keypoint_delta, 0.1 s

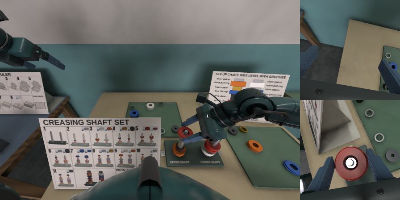R 134 343 208, -58 81 10, 18 0 98, 58. L -409 164 388, 0 79 62, 100 0 0, 110. Base. Head 0 41. Camera 1362, 0 66 75, 100 0 0

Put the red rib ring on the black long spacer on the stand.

R500527500503501511499501490 L500500500
